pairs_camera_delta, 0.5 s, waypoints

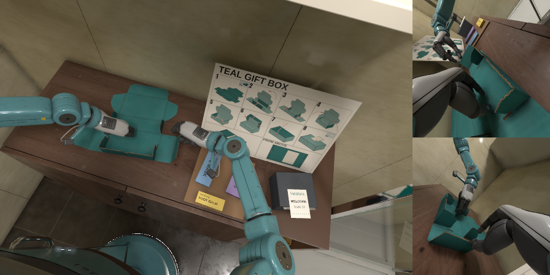R -92 -6 803, -52 8 85, -66 -67 -34, 8, tips 17 31 123, 15 66 126, 6 43 74. L -289 -14 846, -5 16 99, -99 -15 -3, 12, tips 15 -28 124, 15 -67 125, 7 -43 74. Base. Camera 797, 8 -43 -90

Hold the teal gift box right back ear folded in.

R: position x=+10 y=-7 z=-13 rotation rx=+0.1 ry=-0.3 rz=+0.4 grip=+3 thumb thumb_x=-1 thumb_y=-3 thumb_z=+1 index index_x=+0 index_y=+0 index_z=+0 middle middle_x=+0 middle_y=+0 middle_z=+0 | L: position x=-3 y=+7 z=+10 rotation rx=-0.6 ry=-1.1 rz=+0.7 grip=+7 thumb thumb_x=+1 thumb_y=+1 thumb_z=+0 index index_x=+0 index_y=-11 index_z=+2 middle middle_x=+0 middle_y=+0 middle_z=+0 | base forward=+0 left=+0 turn_left=+0.0
